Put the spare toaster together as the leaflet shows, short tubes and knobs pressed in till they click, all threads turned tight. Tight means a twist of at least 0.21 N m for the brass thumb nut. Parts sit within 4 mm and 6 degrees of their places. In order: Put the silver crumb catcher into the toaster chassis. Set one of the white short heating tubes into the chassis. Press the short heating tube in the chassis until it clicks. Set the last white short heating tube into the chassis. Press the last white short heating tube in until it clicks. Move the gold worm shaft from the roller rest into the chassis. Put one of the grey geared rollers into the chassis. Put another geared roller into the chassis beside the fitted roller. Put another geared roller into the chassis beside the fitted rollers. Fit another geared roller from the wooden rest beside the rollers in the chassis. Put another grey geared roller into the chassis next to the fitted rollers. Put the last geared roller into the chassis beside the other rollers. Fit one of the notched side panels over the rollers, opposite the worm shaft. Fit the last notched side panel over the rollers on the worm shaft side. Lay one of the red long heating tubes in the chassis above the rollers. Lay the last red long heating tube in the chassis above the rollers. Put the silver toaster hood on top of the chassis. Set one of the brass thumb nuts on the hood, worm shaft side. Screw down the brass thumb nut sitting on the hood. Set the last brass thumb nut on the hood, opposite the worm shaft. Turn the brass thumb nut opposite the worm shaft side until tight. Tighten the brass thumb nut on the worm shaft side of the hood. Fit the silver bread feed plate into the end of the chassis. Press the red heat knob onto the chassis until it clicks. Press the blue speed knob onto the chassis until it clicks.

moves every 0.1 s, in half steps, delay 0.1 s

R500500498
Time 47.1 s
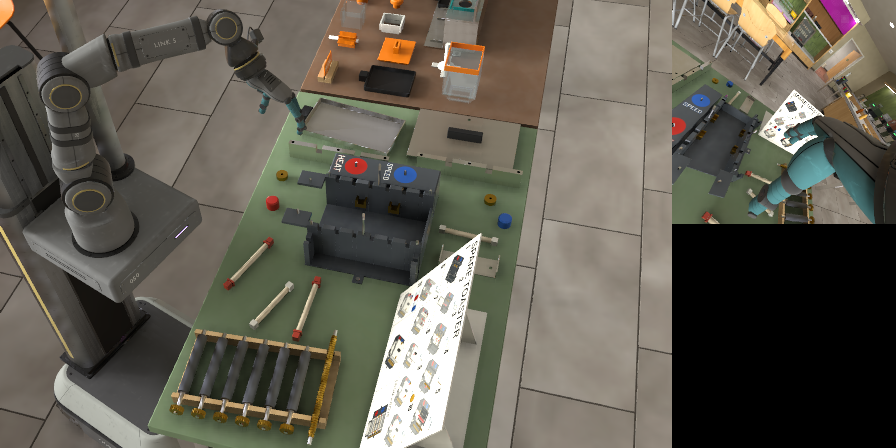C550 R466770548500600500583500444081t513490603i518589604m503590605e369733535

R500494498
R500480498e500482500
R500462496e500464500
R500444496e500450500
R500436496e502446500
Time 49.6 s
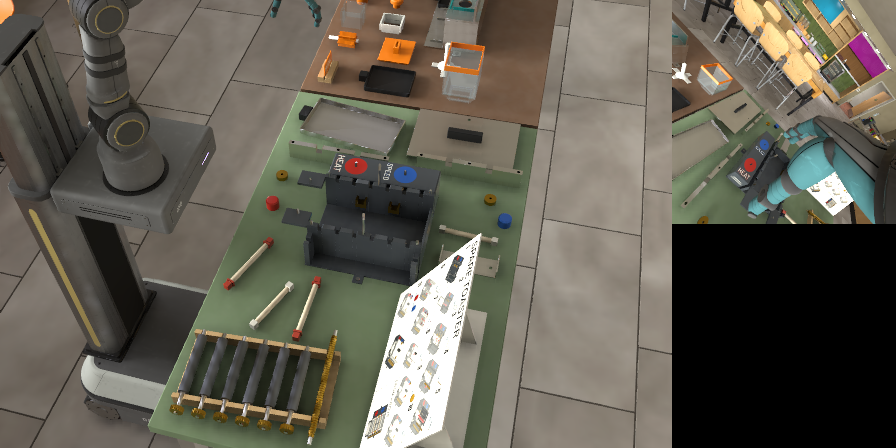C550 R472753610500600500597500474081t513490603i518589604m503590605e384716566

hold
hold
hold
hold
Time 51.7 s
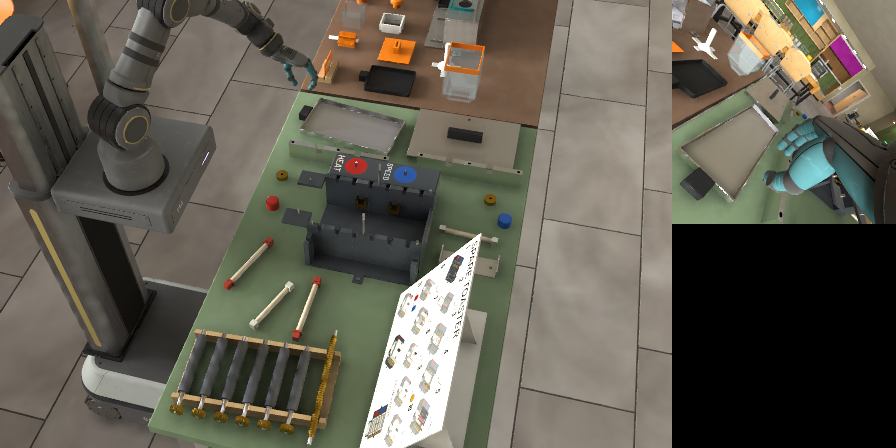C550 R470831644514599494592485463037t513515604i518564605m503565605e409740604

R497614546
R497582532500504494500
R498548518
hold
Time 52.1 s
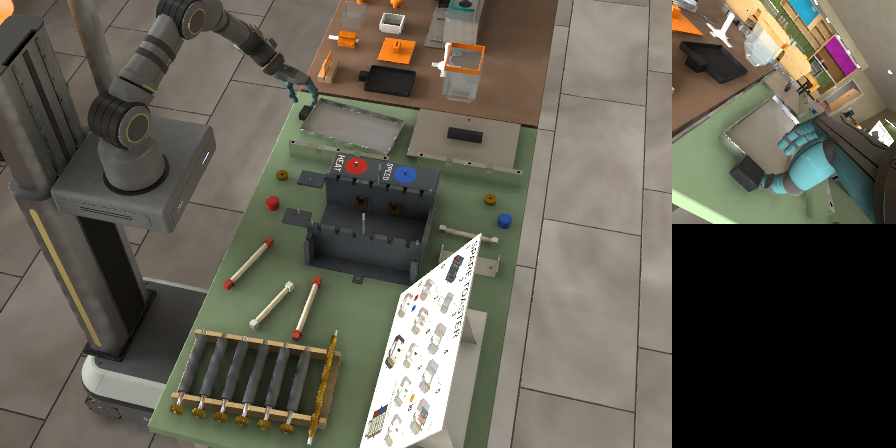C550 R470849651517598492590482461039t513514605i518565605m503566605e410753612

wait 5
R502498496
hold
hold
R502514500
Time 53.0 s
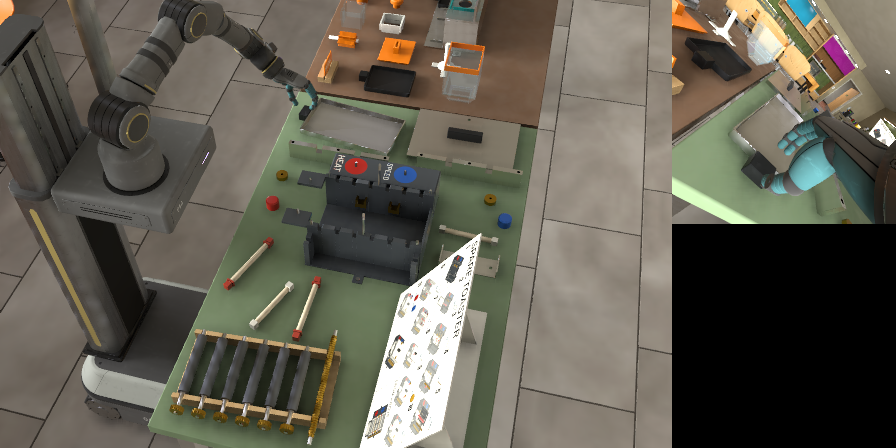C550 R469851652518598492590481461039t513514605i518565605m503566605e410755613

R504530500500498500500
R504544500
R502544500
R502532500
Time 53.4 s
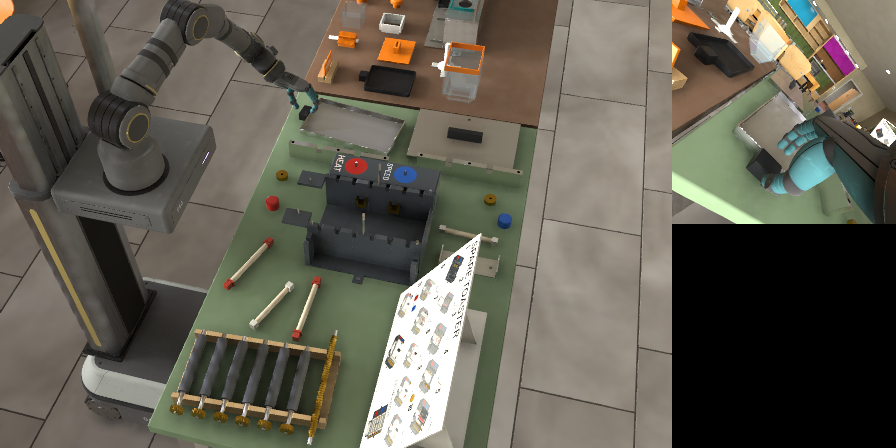C550 R470855652518598492590481461039t513514605i518565605m503566605e411758614

hold
R500506498
Rt500504500i500498500m500498500
Rt500506500i500496500m500495500
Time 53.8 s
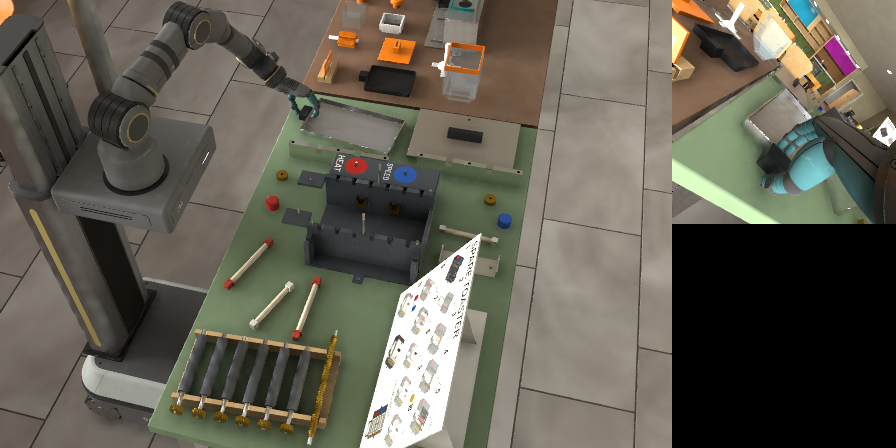C550 R470859652518598492590481461039t513514605i518565605m503566605e411762615

Ri500496500
Rt500505500i500496500m500496500
Rt500505500i500496500m500496500
Ri500496500m500496500
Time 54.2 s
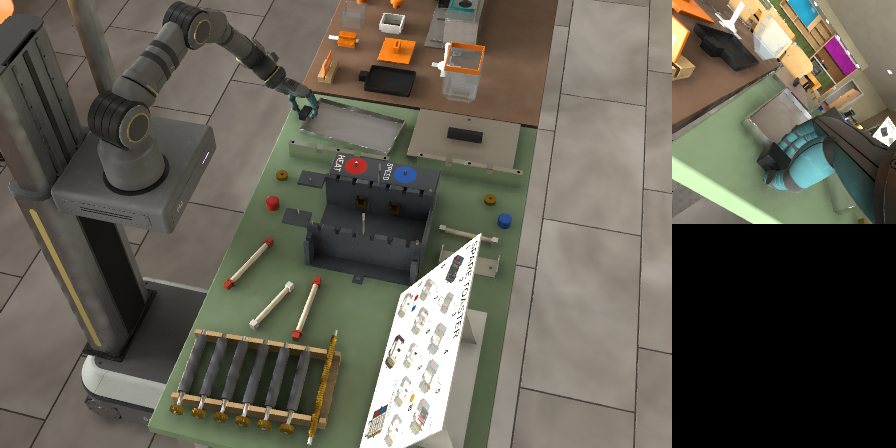C550 R470860652518598492590481461029t513519605i518561605m504561605e411762615

Rt500499500i500496500m500496500
Rt500506498m500499499
Rt501518495i500491498m500496499
Rt503528490i499485495m500493497
Rt503528489i499483494m500491497
Rt503528489i499482493m500489496
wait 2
R500484498i500482494
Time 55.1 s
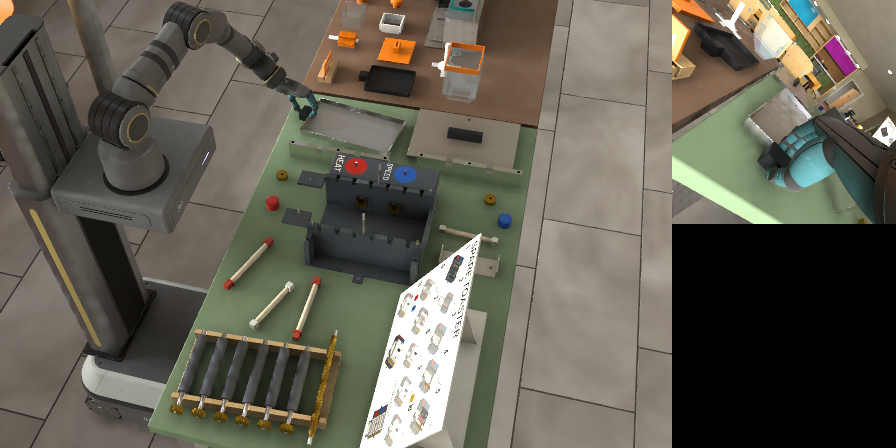C550 R470860652518598492590481461023t513523604i517558605m503558605e411762615

R500466498
R500440498500500500500
R502420498
R502398498
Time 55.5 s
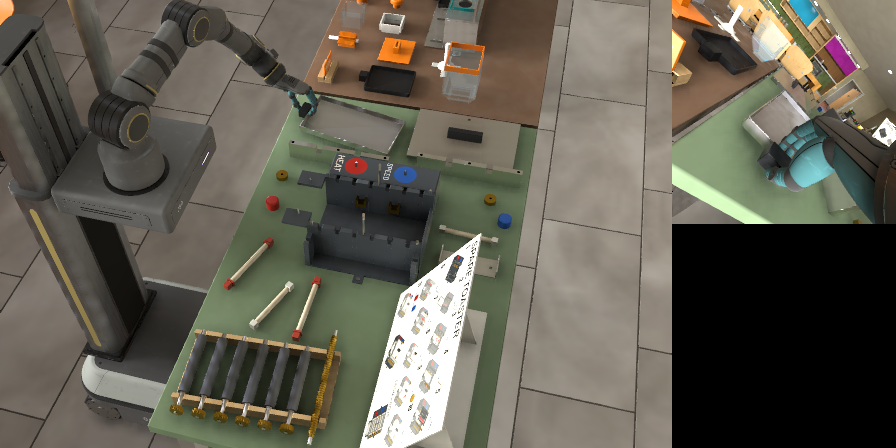C550 R470854652517598493590481461023t513523604i517558605m503559605e411756613

R502386498
R500380498
R500380498
R500388498
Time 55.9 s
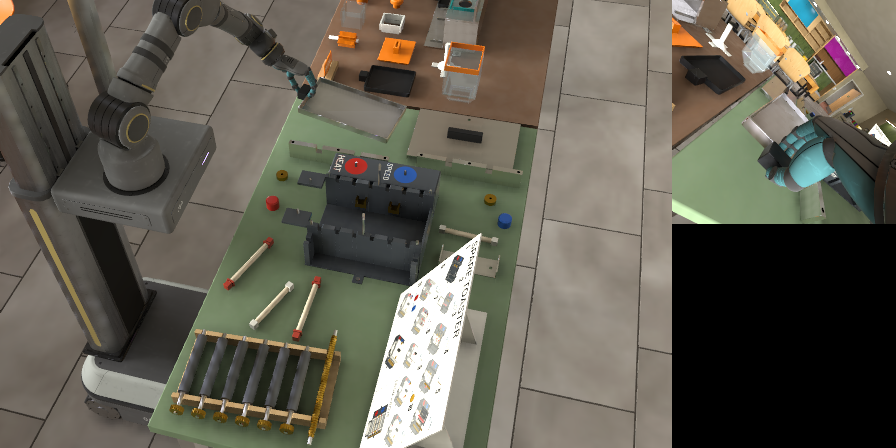C550 R470839652517598493590482461023t513523604i517559605m503559605e409747609

R500402498
R500422498
R500442498
R500464498
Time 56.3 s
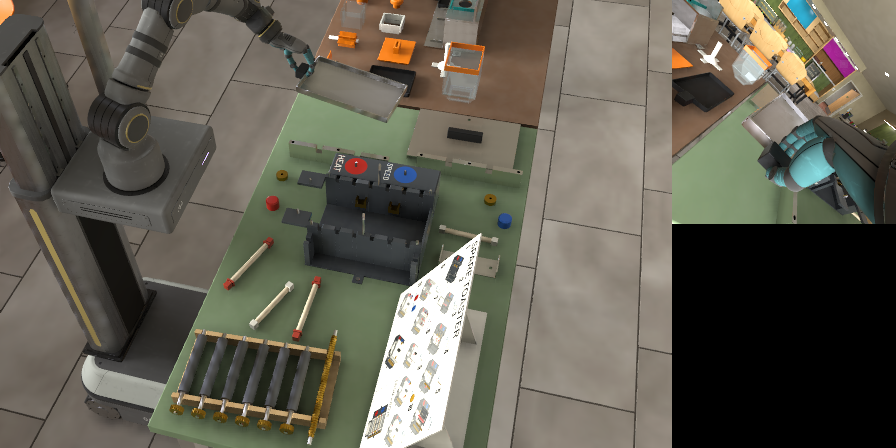C550 R470821652517598493590482461023t513523604i517559605m503559605e406738603

Rt502526490i500480493
hold
hold
hold
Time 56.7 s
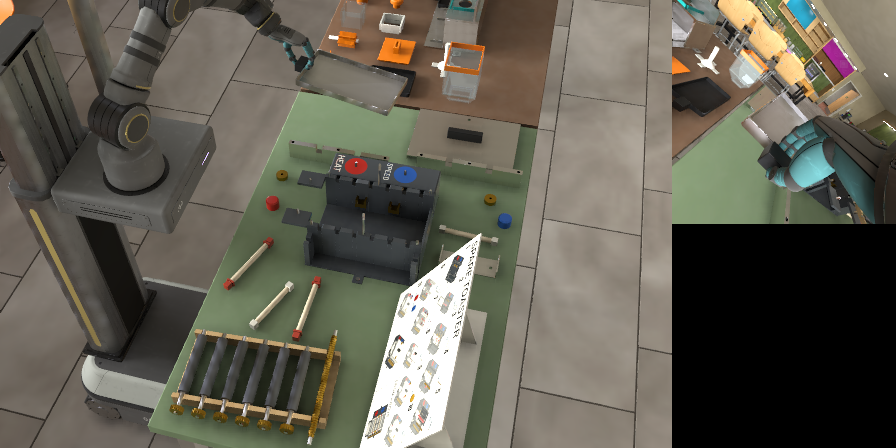C550 R470818652517598493590482461023t513523604i517558605m503559605e405737603

B499497500
B496489500
B492477500
B488464500
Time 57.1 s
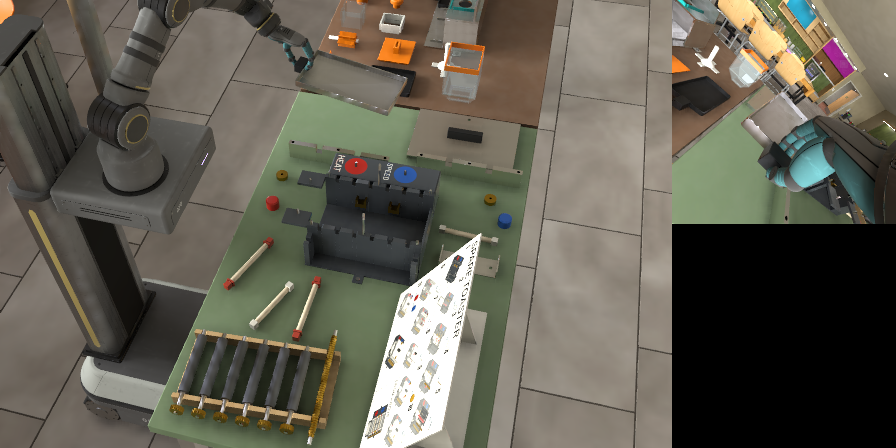C550 R469818651517598492590482462023t512523604i517558605m503559605e404737601

R498496494500500496500 B485454500
B482447500
B480443500
B479441500
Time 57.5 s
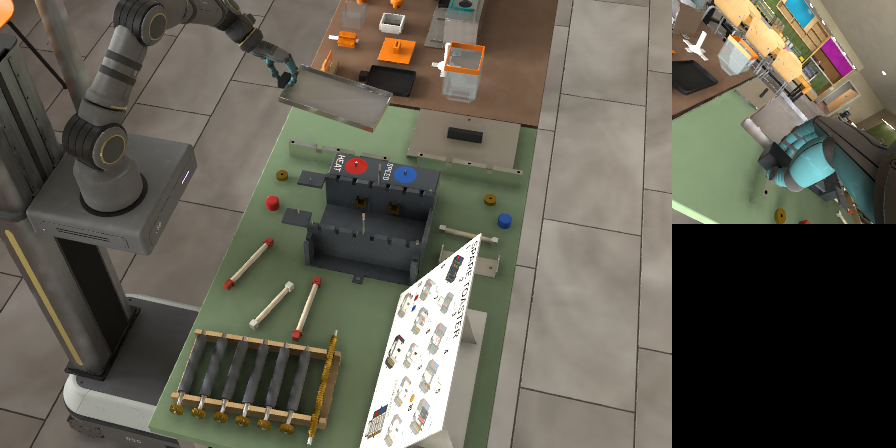C550 R458818634517598493590481461023t512523604i517558605m503559605e393737585

B480441500
B481444501
B483450501
B486459500
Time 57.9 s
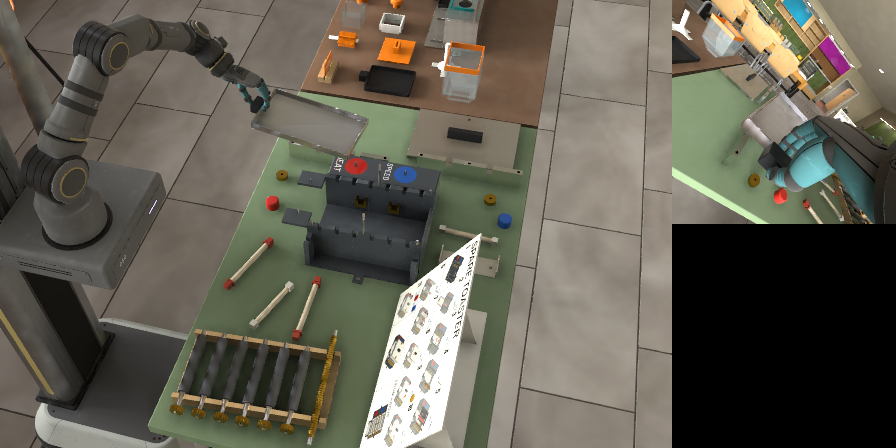C550 R443818612518598493590481461023t512523604i517558605m503559605e378737563

B489470500
B493481500
hold
hold
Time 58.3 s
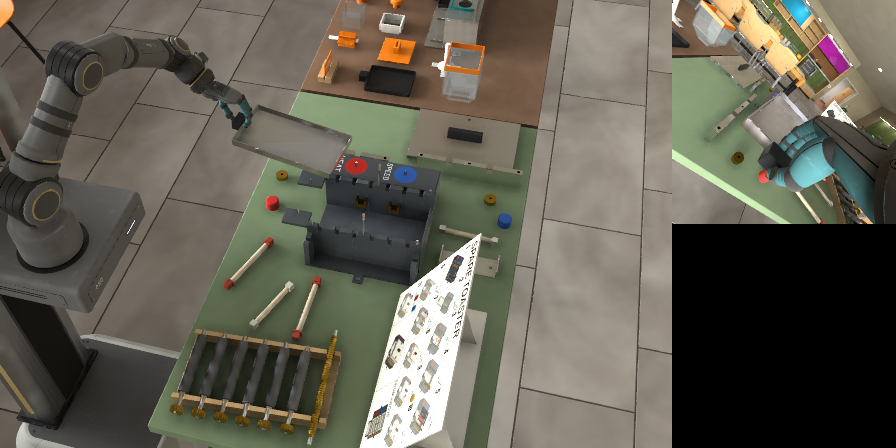C550 R434818599518598493590481462023t512523604i517558605m503559605e370737550

hold
hold
hold
R484496492
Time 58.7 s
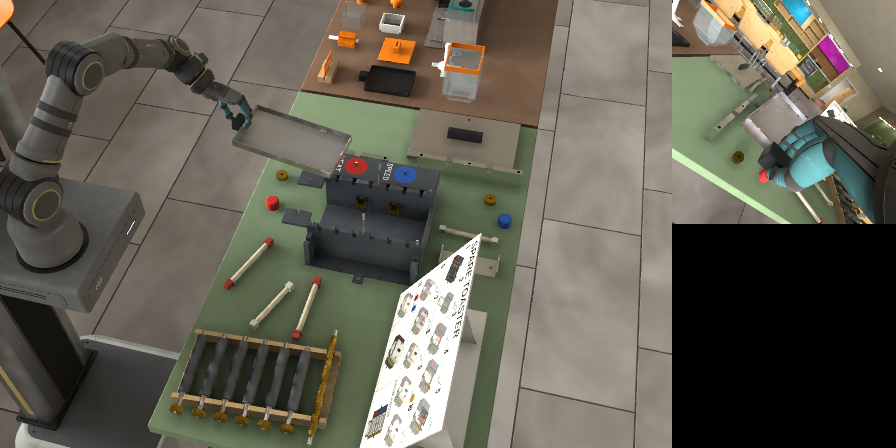C550 R434818600518598493590481462023t512523604i517558605m503559605e370737550

R466498487
R438498479
R417496470498502498500
R399498464
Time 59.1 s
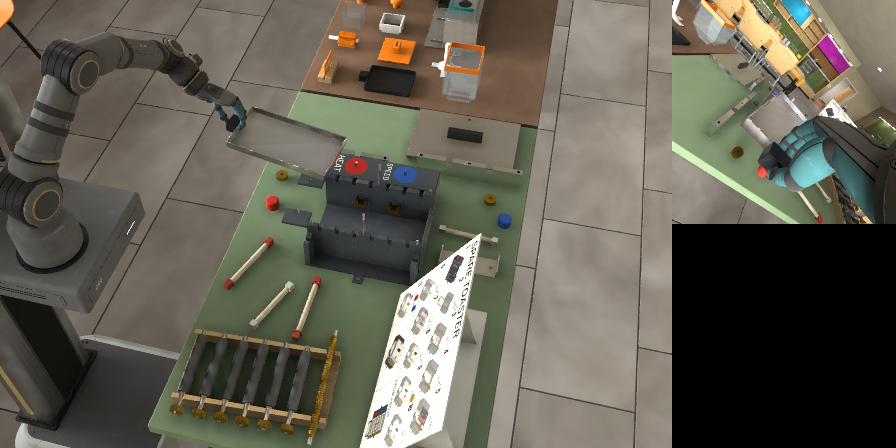C550 R428818598518598493590481462023t512523604i517558605m503559605e366734548

R387500462498504498500
R385510460
R391522462498504498500
R409544468
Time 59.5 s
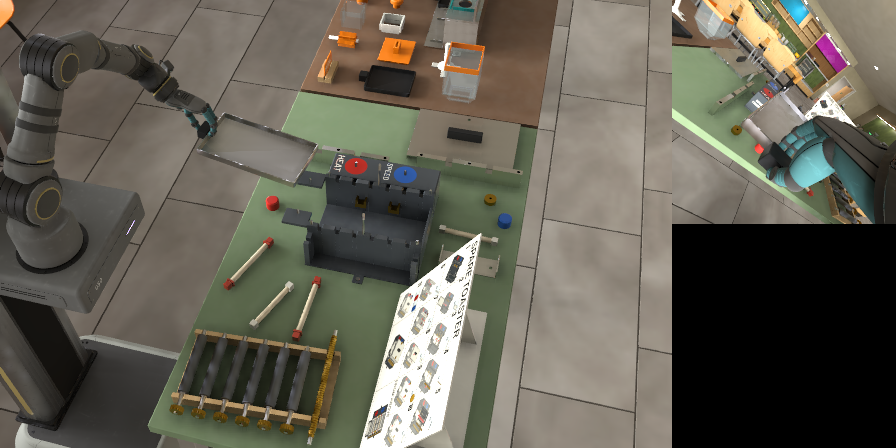C550 R412819593518598492590480461023t512523604i517558605m503559605e360729545

R430562475
R458584483498502500500
R478598490
R498594490
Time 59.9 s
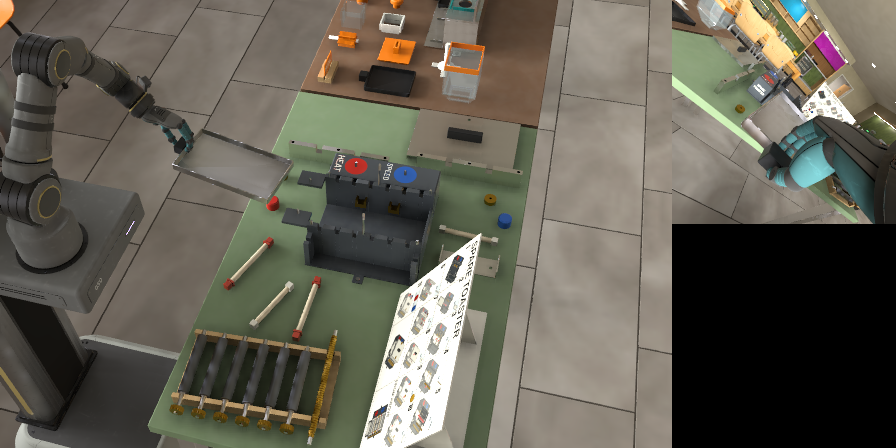C550 R399828589518598492589480459023t512523604i517558605m503559605e357730548

R512582488500500502500
R534556481502500504500
R552532475502500506500t504525491m501488495
R567512469504500506500
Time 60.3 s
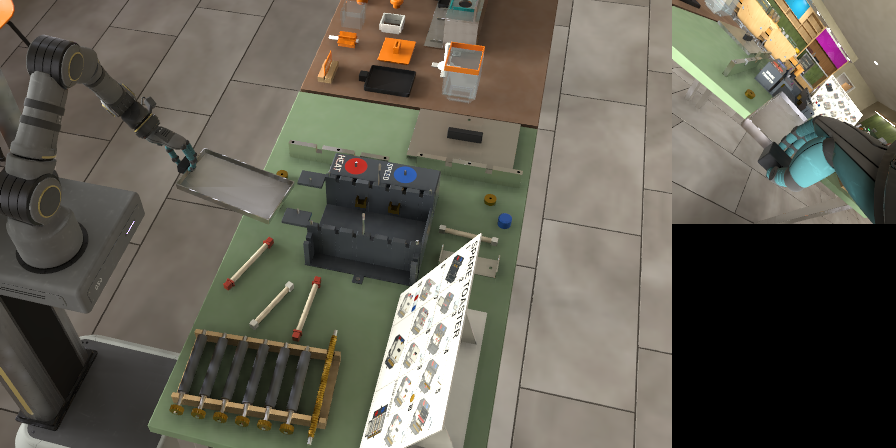C550 R401843587516598492589482459023t512523604i517558605m503559605e361737555

R573502467504500508500
R565498471504500506500
R552496475502500504500
R534496485502500502500
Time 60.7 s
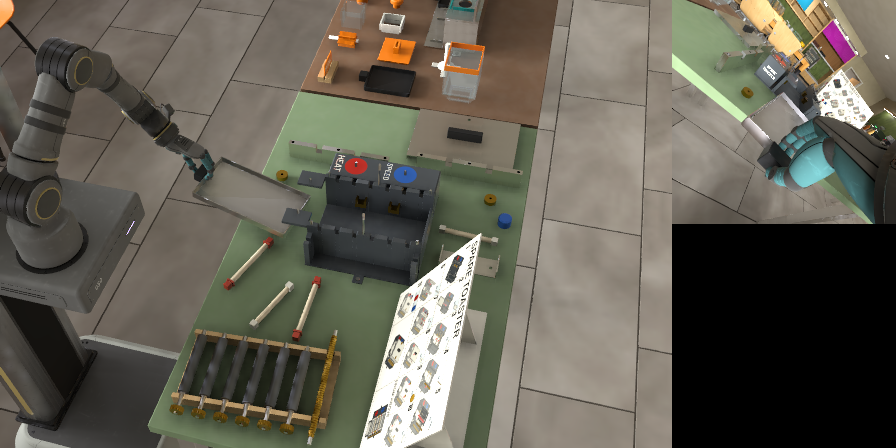C550 R411844583511599494590487459023t513523604i517558605m503559605e365737552

hold
R506496496
hold
hold
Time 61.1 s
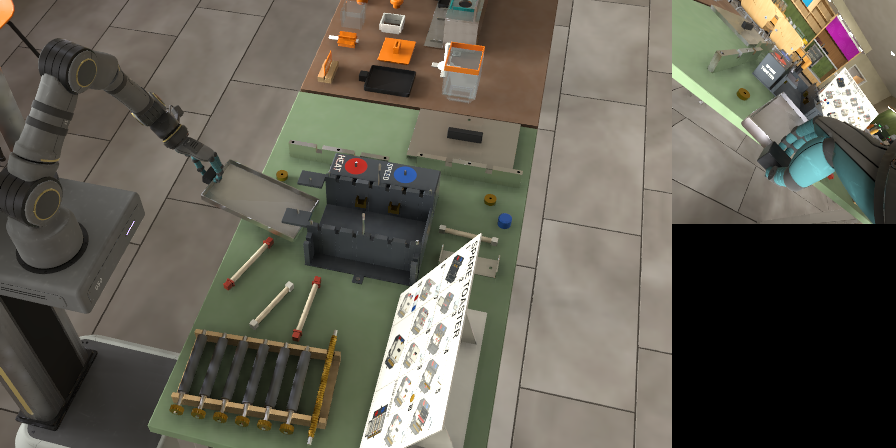C550 R415844581510599495590489459023t513523604i517558605m503559605e367736551

R500498498498498498500
R502498498498496500500
R504500496498494500500
R508502496
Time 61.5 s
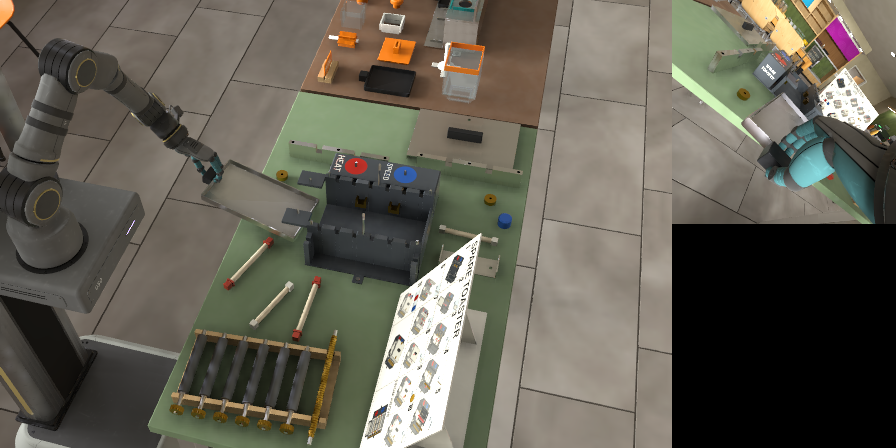C550 R415844581510599494591489459023t513523604i517558605m503559605e367736551

R512504494498498498500
R514504494
R514504494
R512504494
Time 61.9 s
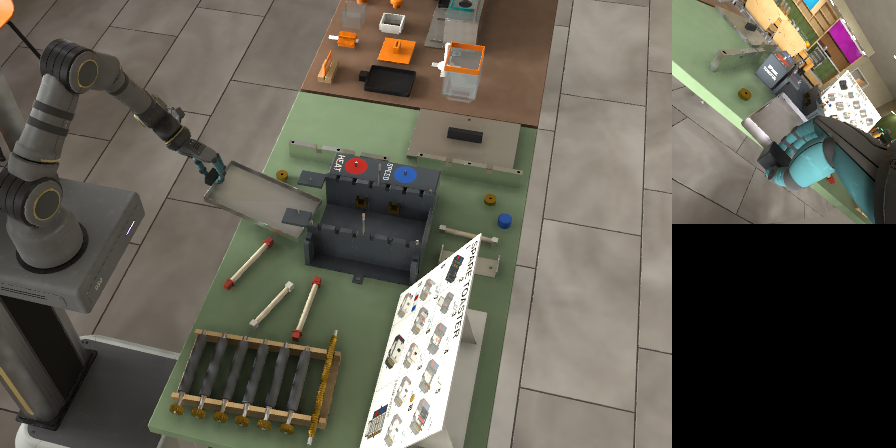C550 R417845581509599494591489461023t513523604i517558605m503559605e368737551

R512504494
R512504494
R514504496
R512504496498496496500
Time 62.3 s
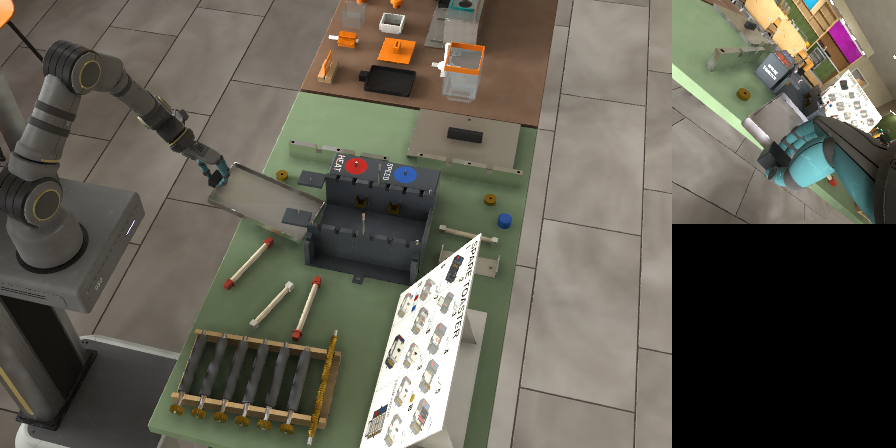C550 R419846580509599494591489461023t513523604i517558605m503559605e369738551

R510500496500490498500t501525491
R508498496500486498500
R510496496500488500500
R512498494
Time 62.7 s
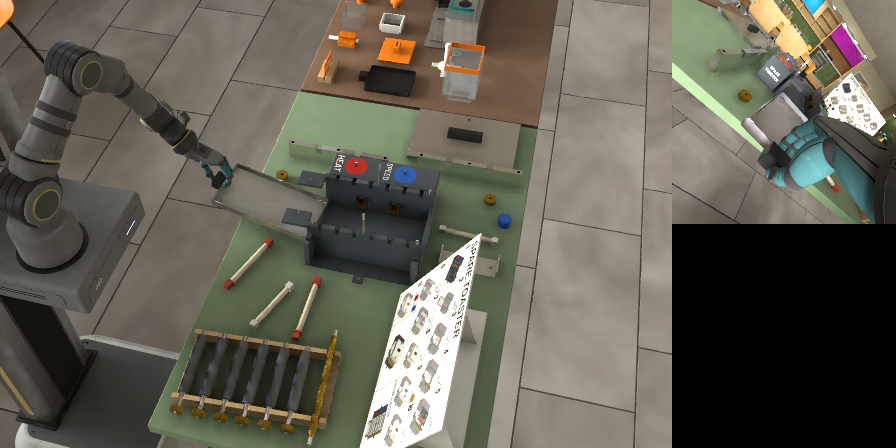C550 R420847580510599494593489465023t513523604i517558605m503559605e369738551

R514498492
R514500492500498498500
R514500492
R512500492
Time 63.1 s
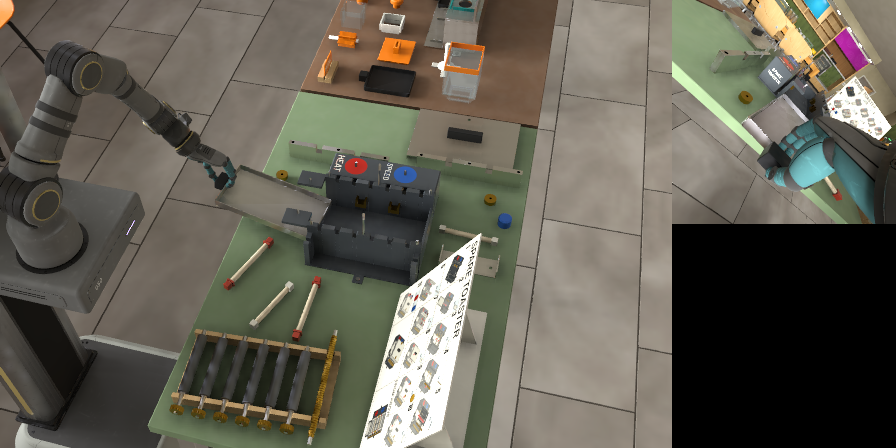C550 R422847579510599494594489468023t513523604i517558605m503558605e370738551

hold
hold
hold
hold
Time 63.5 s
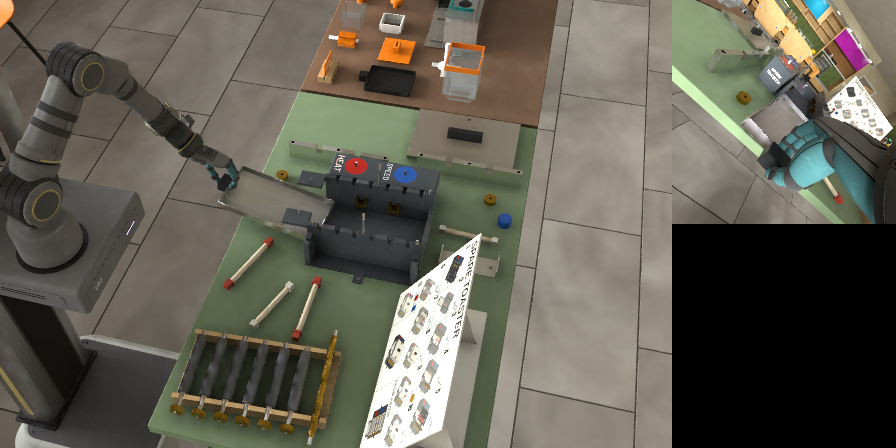C550 R424847578510599494594489468023t513523604i517558605m503558605e370738550

R506496488504496498500
R512498478506494498500
R519500468506494498500
R525502464504494498500
R531502465502492498500
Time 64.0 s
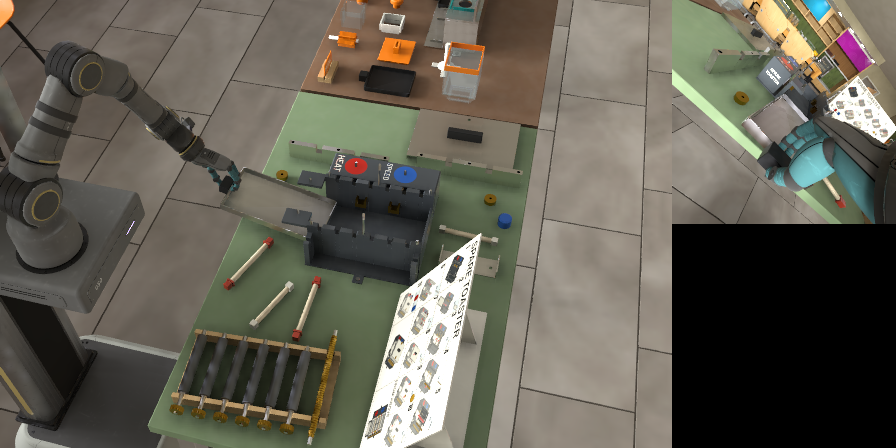C550 R425848576510599497595490470023t513523604i517558605m503558605e370737549

R537504461500492498500
R543504465500492500500
R547506467500494502500
R548506475500496500500
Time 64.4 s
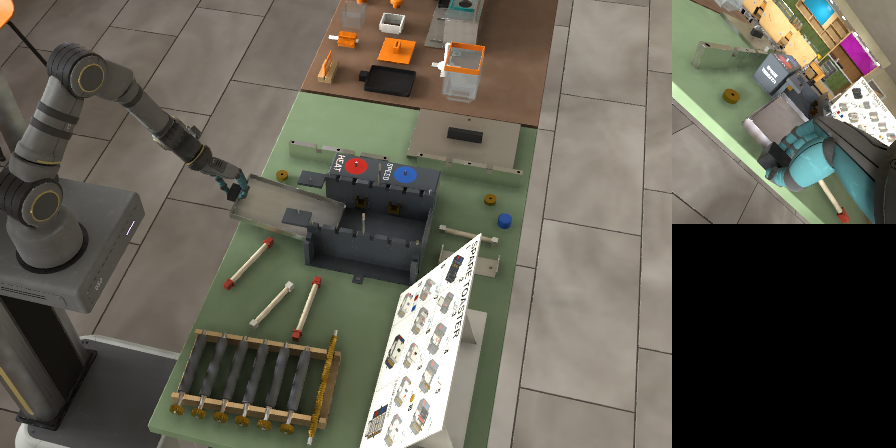C550 R431849570510599499596490474023t513523604i517558605m503558605e372737548

R548508479
R550508483498498496500
R554508485498500494500
R558506483
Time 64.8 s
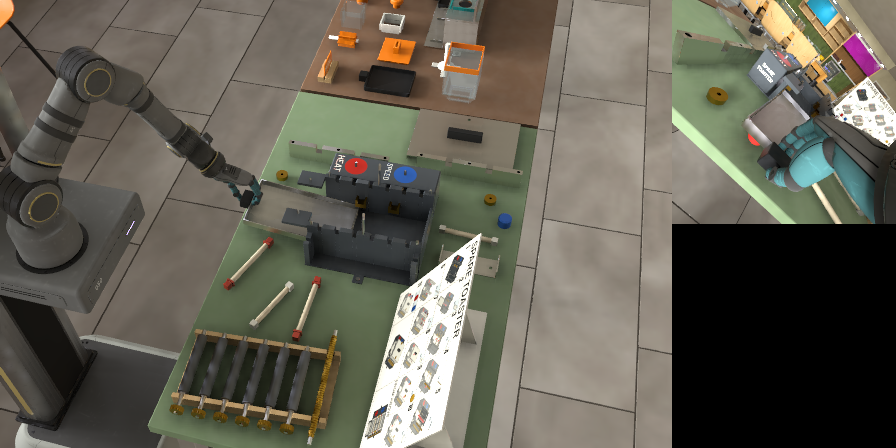C550 R439850567509600499596491475023t513523604i517558605m503558605e376739547

R558506483500500494500
R558506483
R558504483500500496500
R558504483500500496500
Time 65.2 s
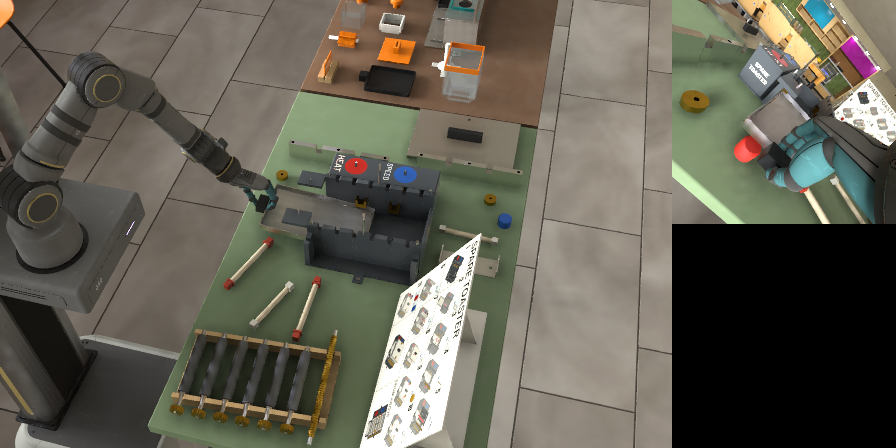C550 R448852564512599498596488475023t513523604i517558605m503558605e380742547

R558502483498500496500
R558504483498500494500
R560506483
R562508483500500494500
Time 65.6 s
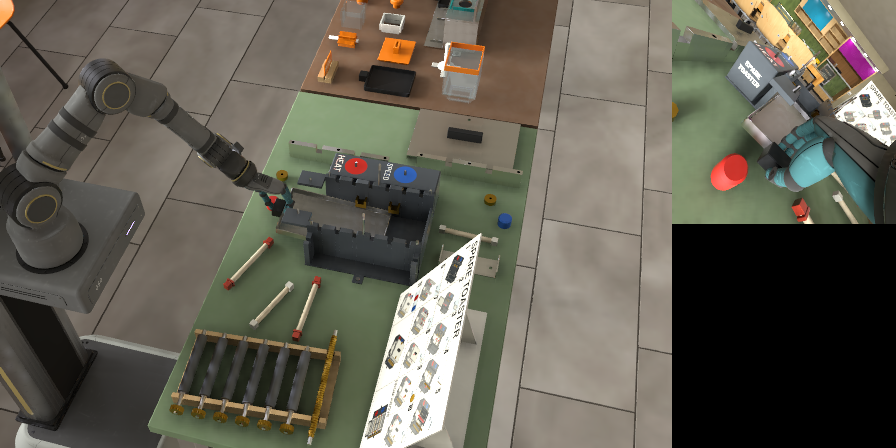C550 R459853561514599497596486475023t512523604i517558605m503558605e386747546

R562512483498500492500
R558518483498500488500
R552524485496498486500
R544520487498498488500
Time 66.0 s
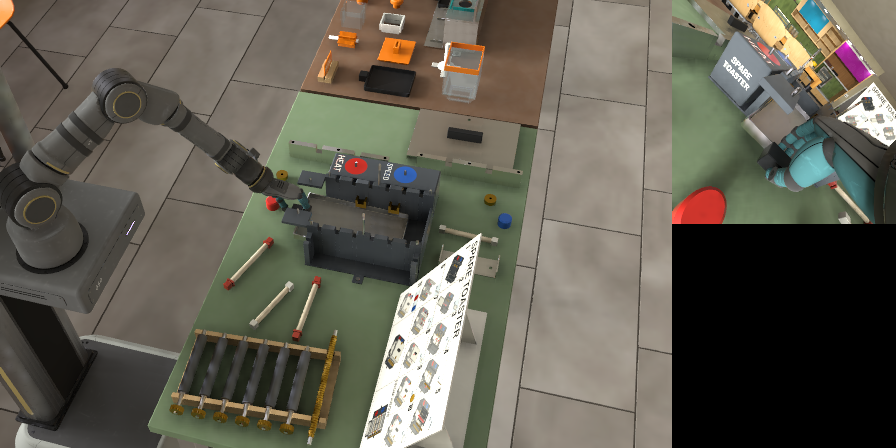C550 R469856558518598496595482475023t512523604i517558605m503558605e390754546

R538514489498500490500
R534506489498500492500
R528504491
R520500492
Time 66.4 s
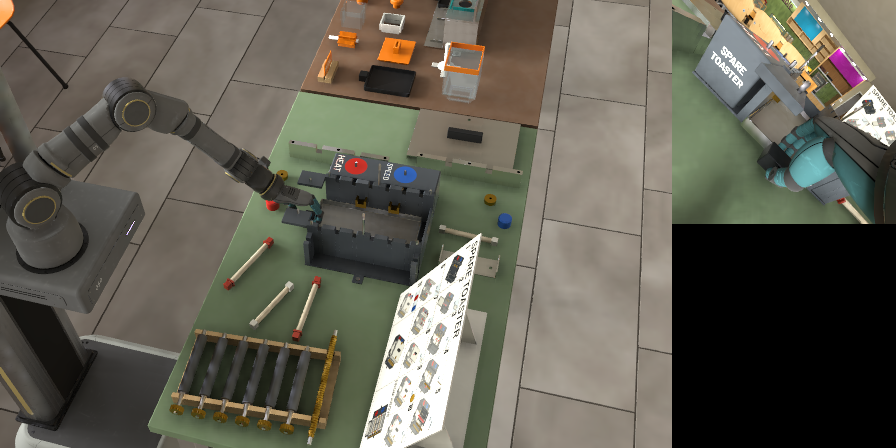C550 R475858557522597495594478476023t512522604i517558605m503558605e392758547

R514500496500500496500
hold
hold
hold
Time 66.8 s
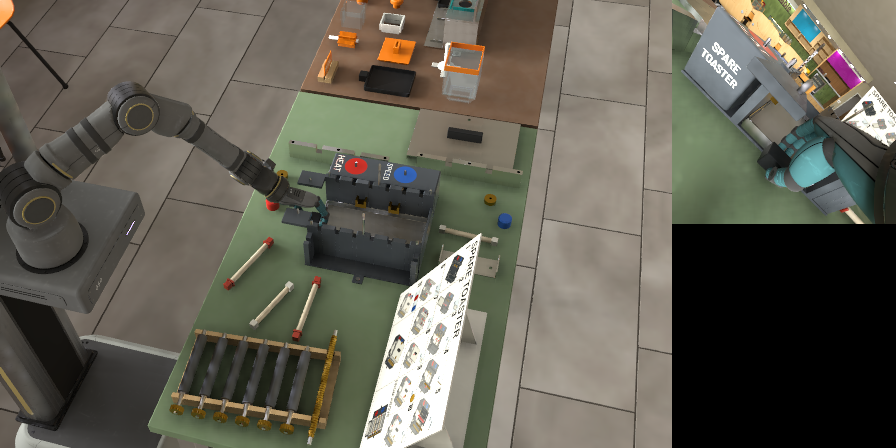C550 R478859556523597495594476476023t512522604i517558605m503558605e393760546

hold
R500500498500500500500t501513497i500490498m500494498
Rt499500500i500500501m500499500
Rt500499500i500501500m500501500
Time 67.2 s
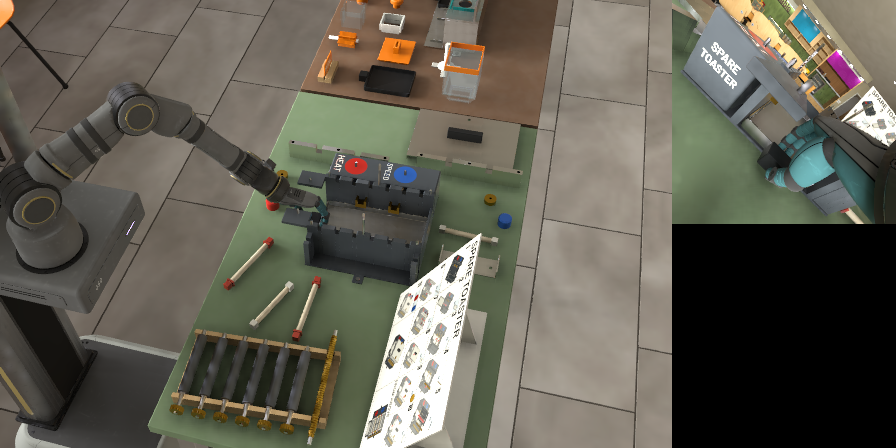C550 R478859556523597495594476476024t512522604i517558606m503558605e393760546

Rt500499500i500501500m500502500
Rt500499499i500502499m500502499
Rt500498500i500503500m500503500
Rt500494500i500505500m500504500
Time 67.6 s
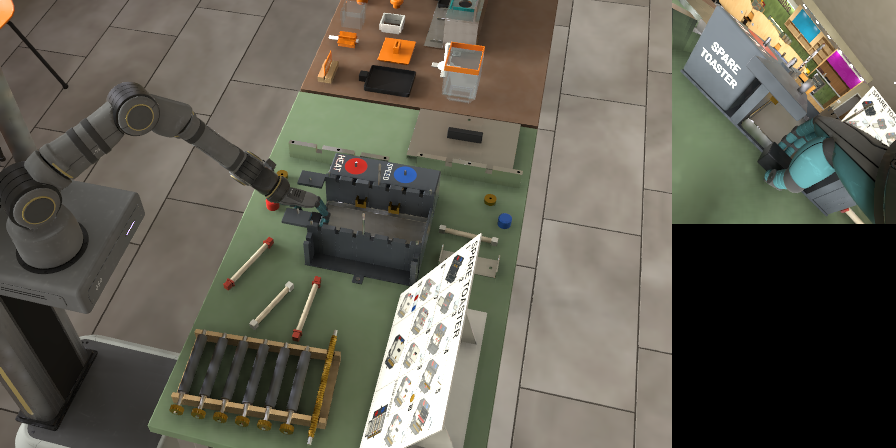C550 R478859556523597495594476476028t512520604i517560605m503561605e393760546

Ri500503500m500503500
Rt500497500m500501500
hold
R500486498
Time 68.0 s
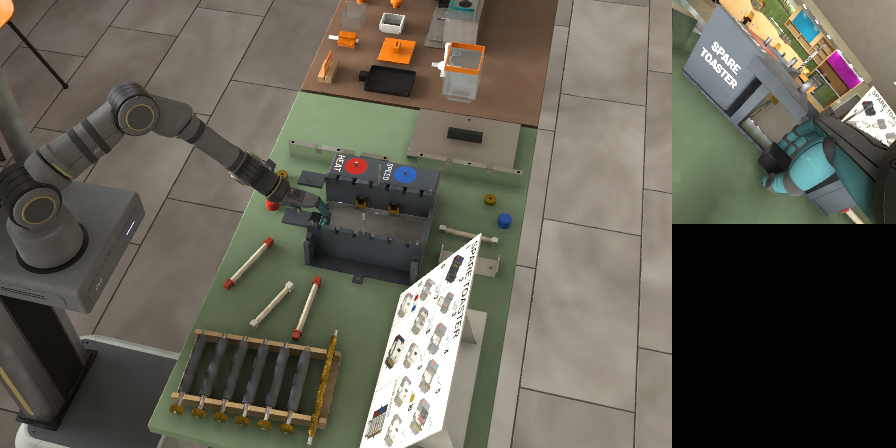C550 R478859556523597495594476476036t512515604i517564605m503564605e393760546

R500466498
R500430498t501505500i500495500m500495500
R500392498
R498366492500502502500t500505500i500495500m500495500
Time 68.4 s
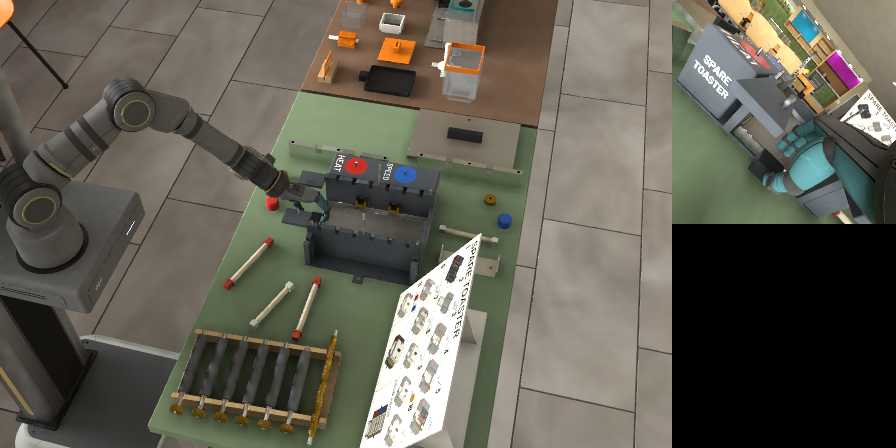C550 R478852556524597495594476476032t513517604i517562605m503561605e392757545

R492354478498504504500t500503500m500499500
R483366452496510508500t501512497i500492498m500497499
R469392421494516512500t500501500i500498500m500499500
R458426389494522516500t501510497i500492498m500496499
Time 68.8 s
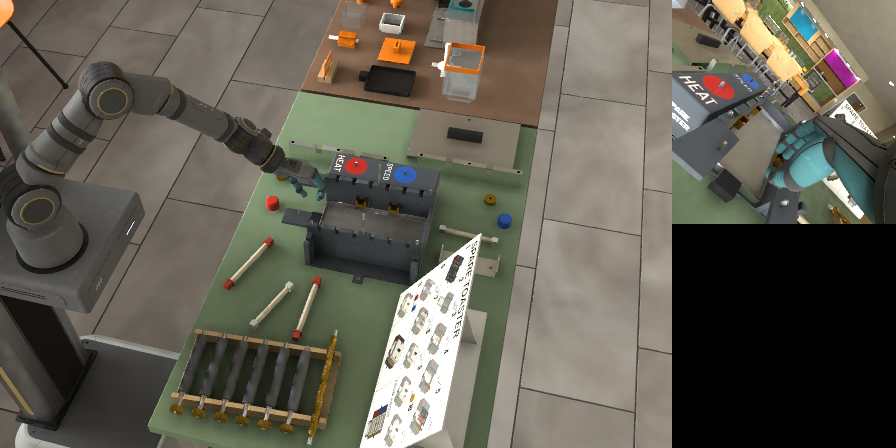C550 R477830552521597493594478473018t513525603i517555605m503558605e386741538

R448460363492528520500t499496502i500503501m500500501
R445482347492530524500t499496501
R441494341492532526500
R441504339494534526500
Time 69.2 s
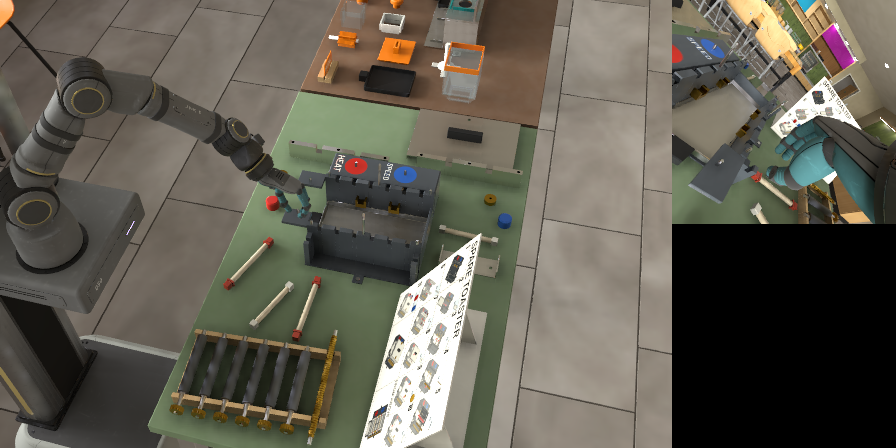C550 R468823530509599487591486460020t513523604i517556605m503557605e381731528

R443516343494532526500t500499500
R449542361496528524500
R460574387496524520500
R471604421498516514500
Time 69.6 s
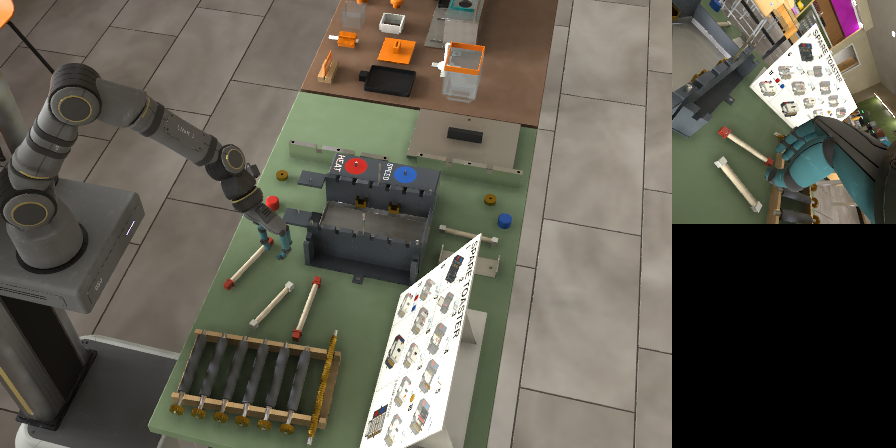C550 R459826506493598484584497445023t512522604i517557605m503557605e380728520

R485628456498510508500
R492626478
R496604492
R498570496
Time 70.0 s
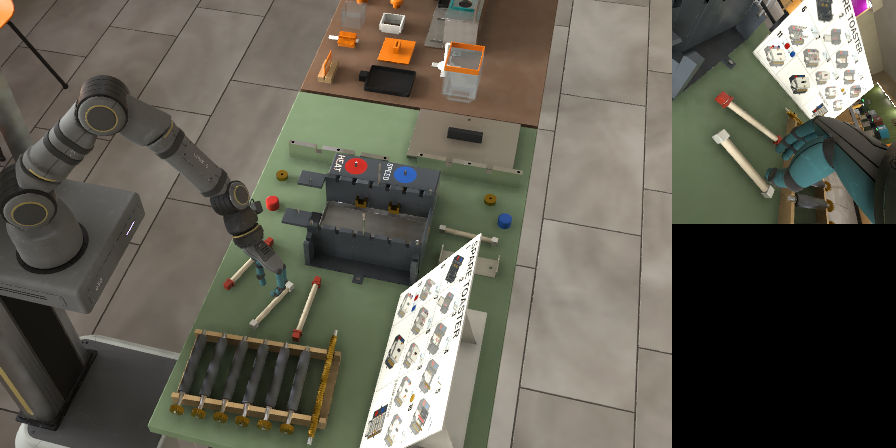C550 R456846498487598483580500440023t512522604i517557605m503557605e389737522

R498538498
hold
hold
hold
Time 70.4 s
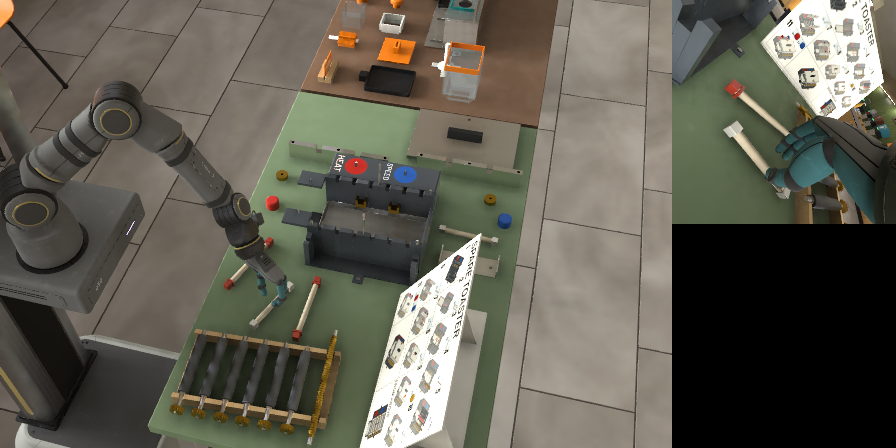C550 R456853498487598483580500440023t512522604i517557605m503557605e393743526

R500498500
hold
hold
R500500500
R500500500
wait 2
R498514498
R498528498
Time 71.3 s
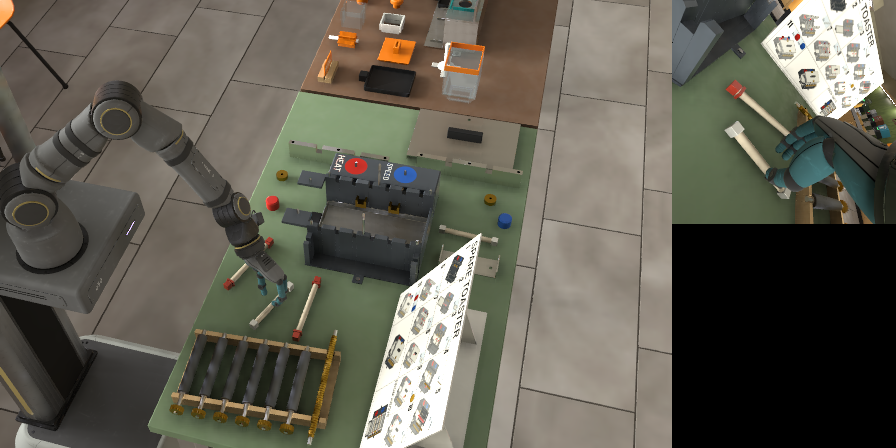C550 R456853498487598483580500440023t512522604i517557605m503557605e394743526

R498540498
R498540498
R500528498
hold
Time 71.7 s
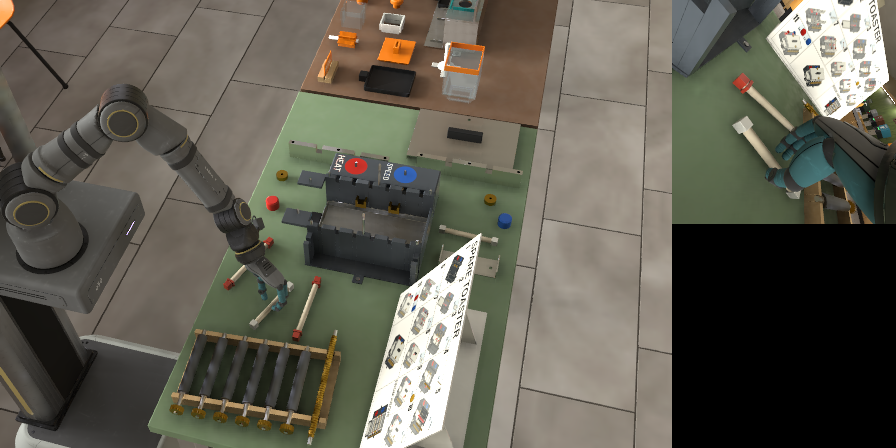C550 R455858498487598483580500440023t512522604i517557605m503557605e396747528

hold
Rt500502500i500497500m500497500
Rt500505500i500494500m500495500
Rm500494500
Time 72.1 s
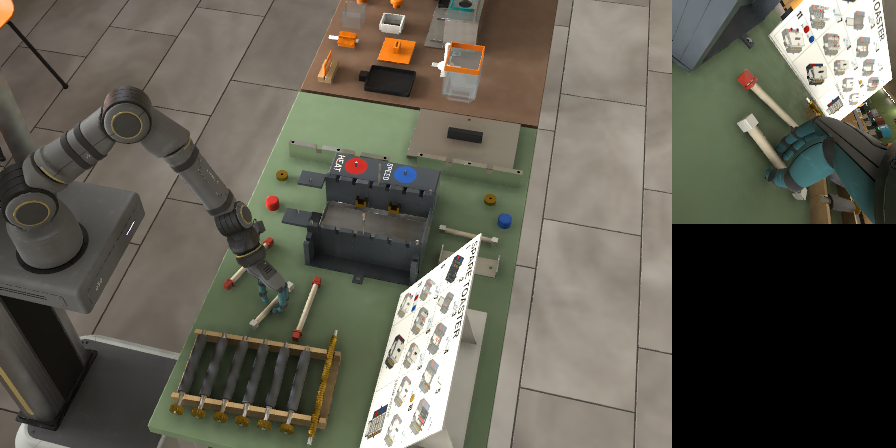C550 R455860498487598483580500440022t512522604i517557606m503557606e396748529

Rt500504500i500494500m500494500
Rt500504500i500494500m500494500
Rt500504500i500494500m500494500
Rt500499500i500495499m500494499
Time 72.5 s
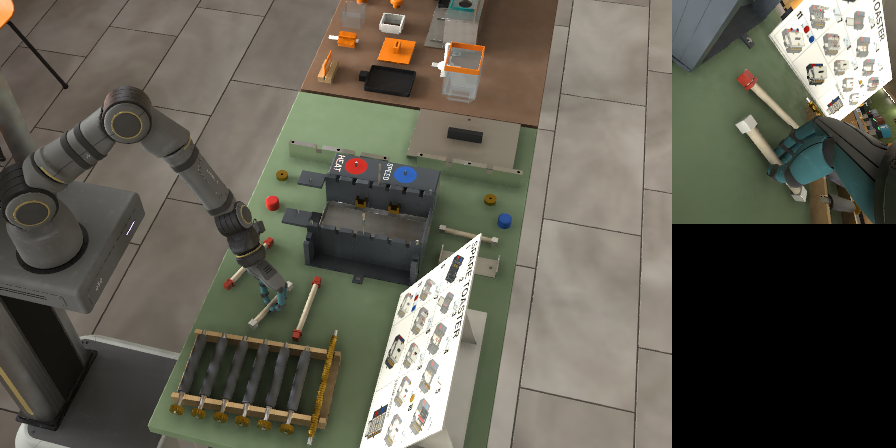C550 R455860498487598483580500440009t513527605i517549606m503549606e396748529

Rt501506498i500495498m500498498
Rt502514495i500492496m500497497
Rt502520493i499490496m501497498
Ri499490496m501496498
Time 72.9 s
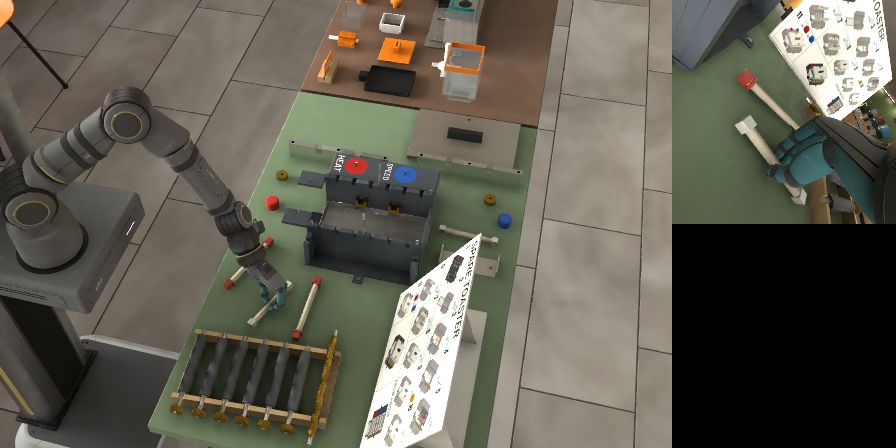C550 R455860498487598483580500440007t513527604i518547605m503547605e396748529

Ri499489496m501495498
Ri500488495
hold
hold
